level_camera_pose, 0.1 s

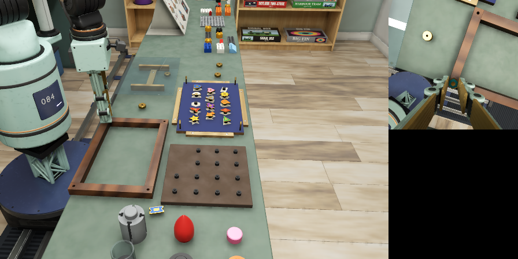R -267 544 820, 1 100 0, 13 0 -99, 25. Base. Camera 589, 0 60 80, 100 0 0
R433636455501600500513500401025 B500500500

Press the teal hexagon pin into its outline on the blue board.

R433633455501600500513500401000
